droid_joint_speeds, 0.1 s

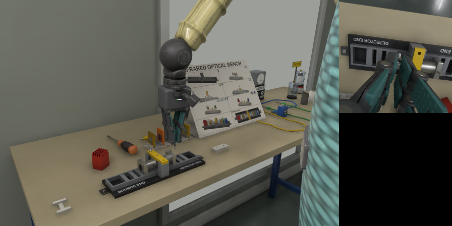R joints 146 45 6 132 95 40 -85, 532 -354 123, 4 -2 -100, 60 80 1, 8. Torso joints 777. Camera 213 299 433, 43 -85 -32, -89 -45 0

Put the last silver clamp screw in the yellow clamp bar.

[-0.27, -0.16, 0.36, -0.06, -0.05, -0.02, -1.01, 0.95, -0.001]
